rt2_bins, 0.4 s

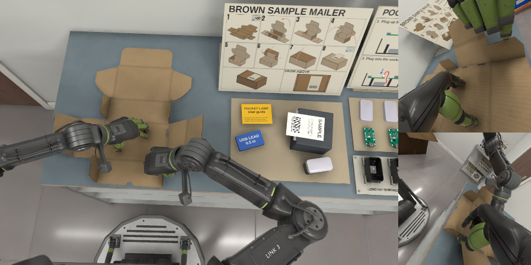R 335 -113 91, 0 0 -100, 5 100 0, 7, tips 16 31 124, 16 62 125, 6 43 74, -10 40 65, -22 39 59. L 449 -4 16, 1 -1 -100, -54 84 -1, 85, tips 15 4 124, 20 -95 127, 4 -98 125, -12 -100 122, -28 -99 105. Base. Camera 163 -228 1014, 31 1 -95, 2 -100 0

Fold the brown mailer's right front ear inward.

0 128 128 126 128 128 128 217 128 128 128 128 128 128 128 128 128 128 128 128 128 128 128 128 128 128 128 128 128 65 128 132 128 128 126 127 128 128 128 128 128 128 128 128 128 128 128 128
